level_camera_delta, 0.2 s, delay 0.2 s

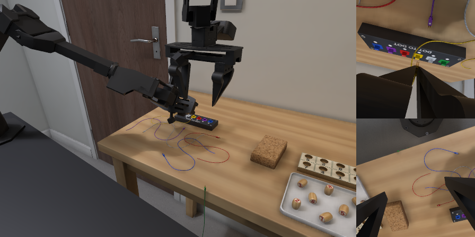R 41 177 436, 1 100 -1, -81 2 59, 66. L 20 321 668, 46 63 63, -81 0 59, 3. Camera 383, -1 46 89, 100 2 0

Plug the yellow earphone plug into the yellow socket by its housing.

R500500500500500500500 L507503506500500500497
